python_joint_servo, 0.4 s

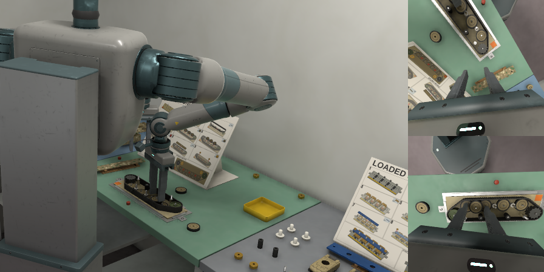R joints 77 23 -119 118 -119 67 -36, 414 -75 847, 0 0 -100, 63 78 0, 50. L joints 82 23 -106 94 -99 72 -75, 600 80 927, 0 0 -100, -51 86 0, 50. Torso joints 845. Base. Camera -1062 -639 1658, 90 25 -35, 30 -95 8
right.servo_j([1.338, 0.394, -2.080, 2.068, -2.082, 1.175, -0.624])
right.gripper.move(0.050)
left.servo_j([1.438, 0.394, -1.848, 1.636, -1.728, 1.256, -1.317])
left.gripper.move(0.050)
torso.move(0.845)
base.move(0.000, 0.000, 0.000)

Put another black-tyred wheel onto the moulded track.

right.servo_j([1.454, 0.541, -2.080, 2.214, -2.020, 1.190, -0.671])
left.servo_j([1.430, 0.347, -1.850, 1.619, -1.731, 1.256, -1.364])
left.gripper.move(0.060)
